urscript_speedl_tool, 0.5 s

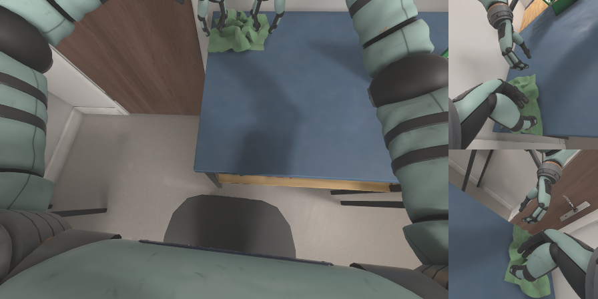R 104 290 457, -1 100 -1, -92 0 39, 25, tips 13 20 104, 18 58 105, 4 58 105. L -38 292 459, 0 100 -1, -87 0 -49, 26, tips 13 -20 105, 18 -58 105, 3 -58 105. Base. Head 6 54. Camera 1199, -3 95 32, 100 3 0

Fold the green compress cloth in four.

speedl(in_tool([-0.062, 0.029, 0.038, 0.01, 0.00, -0.01]), a=5) # right
rq_move(176) # right
set_thumb([0.000, 0.000, 0.000]) # right
set_index([0.000, 0.000, 0.000]) # right
set_middle([0.000, 0.000, 0.000]) # right
speedl(in_tool([-0.051, -0.041, 0.036, 0.00, 0.00, 0.00]), a=5) # left
rq_move(172) # left
set_thumb([0.000, 0.000, 0.000]) # left
set_index([0.000, 0.000, 0.000]) # left
set_middle([0.000, 0.000, 0.000]) # left
set_base([0.000, 0.000, 0.000])
set_head([0.00, 0.00])
